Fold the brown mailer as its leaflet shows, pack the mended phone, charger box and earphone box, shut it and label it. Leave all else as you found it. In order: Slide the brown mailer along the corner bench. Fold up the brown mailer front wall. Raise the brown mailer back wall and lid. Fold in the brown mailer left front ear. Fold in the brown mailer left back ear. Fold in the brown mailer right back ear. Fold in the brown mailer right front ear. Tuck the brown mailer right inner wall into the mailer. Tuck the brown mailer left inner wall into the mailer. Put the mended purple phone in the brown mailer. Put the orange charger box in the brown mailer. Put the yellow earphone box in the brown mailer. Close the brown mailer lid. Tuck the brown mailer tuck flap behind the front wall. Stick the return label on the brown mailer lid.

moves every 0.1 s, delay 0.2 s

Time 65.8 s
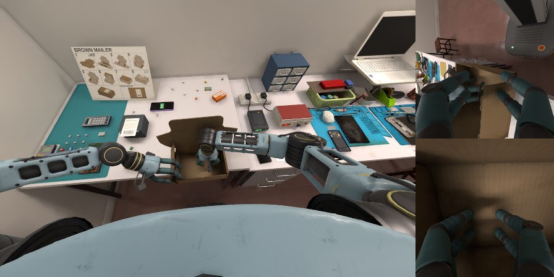C560 R500668316500600500401500489033t519475631i519525631m481525631r481475631e572595296 L460636289567574493426566485048t519532631i519468631m481467631r481531631e374557247

Rr500500501 L431509513504498500500
Rt500500501r500501500 L434515521505498500500
L445524527506498501500
Rr500501500 L459535529507498501500
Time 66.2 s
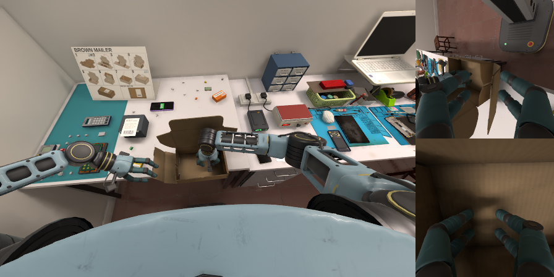C560 R500668316500600500401500489034t519475631i519525631m481525631r481474631e571595297 L437637292568573496427567486048t519532631i519468631m481467631r481532631e372555236

L481541526507497502500e503511530
Rt500499500 L504540521507497501500e505513533
L526528516506498502500
L543511511
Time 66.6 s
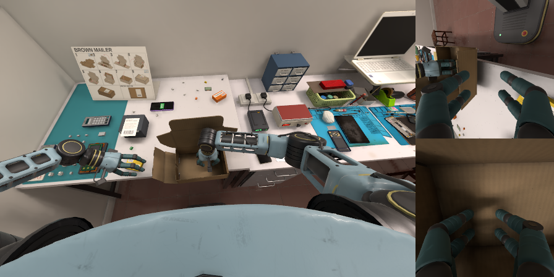C560 R500668316500600500401500489034t519475631i519525631m481525631r481475631e572595296 L425648300568573503427568489048t519532631i519468631m481467631r481532632e373558244

Rt500501500 L552496508503499502500
L554487506
L553484506501499502500
L550485506500499502500
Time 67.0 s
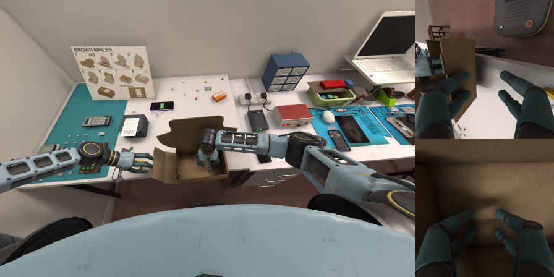C560 R500668316500600500401500489034t519475631i519525631m481525631r481475631e572595296 L436652304567574507426567491048t519532631i519468631m481468631r481532632e375559250

L548489505500500503500
L545494505499500505500
L536497504
Rt500500501m500502501 L523499502i500499500e508501518
